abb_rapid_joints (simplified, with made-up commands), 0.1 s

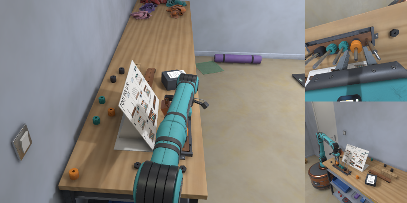R joints 81 11 86 0 83 -99, 168 -701 971, 0 0 -100, -31 95 0, 44. Base. Camera -80 284 1824, 31 -75 -58, -92 -38 0
MoveAbsJ [81.3,10.8,85.7,0.1,83.3,-99.4], v10, fine, tool0;
g_MoveTo 43.7;
Set_base [0.0,0.0,0.0];

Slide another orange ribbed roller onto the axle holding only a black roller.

MoveAbsJ [81.4,11.1,78.4,0.1,90.4,-99.4], v300, fine, tool0;
